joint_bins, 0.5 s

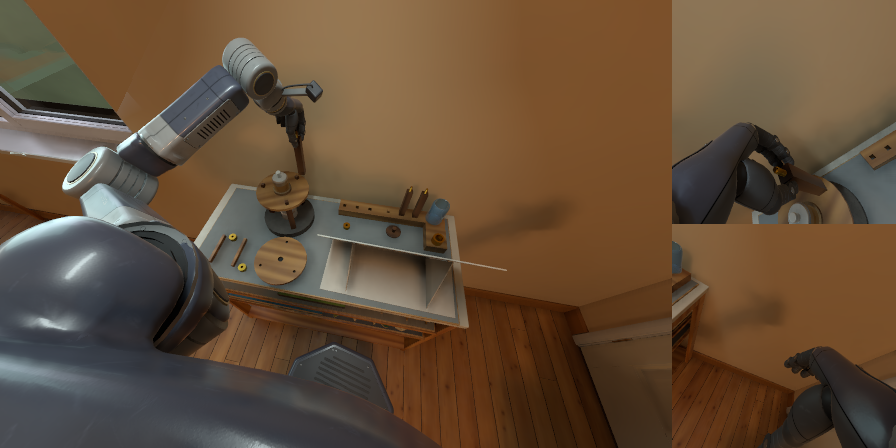R joints 86 57 -37 82 61 -95 -30, 392 -572 301, 0 0 -100, 100 0 0, 96, tips 15 -12 123, 21 106 124, 4 106 125, -13 107 122, -28 104 102. L joints 62 83 -69 93 61 -82 38, 554 339 356, 0 0 -100, -98 -21 0, 15, tips 15 -31 124, 23 -62 125, 6 -61 125, -10 -42 56, -22 -41 51. Torso joints 654. Base. Head 23 55. Camera 100 28 725, 53 23 -82, 39 -92 0

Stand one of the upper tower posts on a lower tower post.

127 130 129 128 129 127 129 255 128 128 128 128 128 128 128 128 128 128 128 128 128 128 128 170 138 153 109 163 123 68 0 128 128 128 128 128 128 128 128 128 128 128 128 128 128 128 125 128 128 128 128 128
